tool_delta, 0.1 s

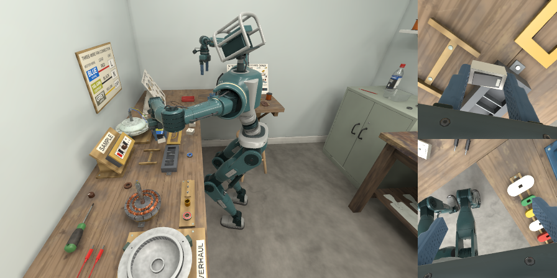R -32 355 1499, 0 100 0, 28 0 96, 110. L -277 585 924, -1 100 0, 88 1 47, 44. Base. Camera 675, 0 54 84, 100 0 0

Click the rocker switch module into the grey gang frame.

R500500500 L468507500500500519489 B500500500
